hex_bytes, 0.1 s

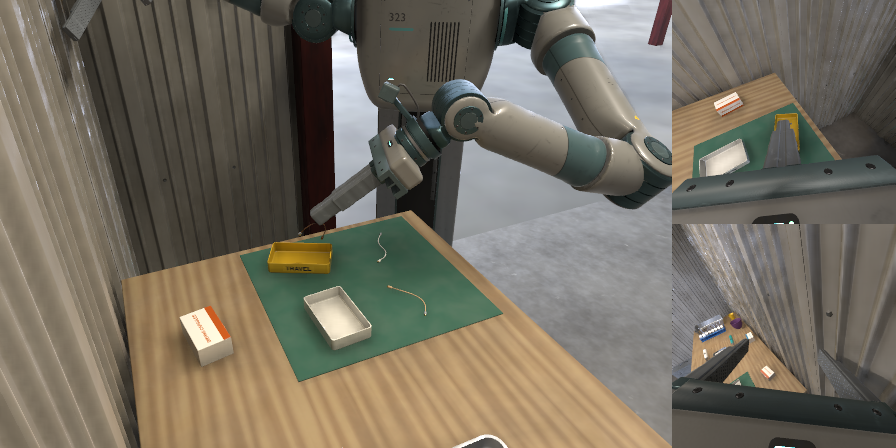R -319 123 773, -9 41 -91, -89 37 25, 128. L -32 413 706, -79 62 -4, -5 0 100, 0. Camera 505, -1 52 85, 100 2 0

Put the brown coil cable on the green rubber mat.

8007FB7FE8008008000007537AB7B0800800800FFF
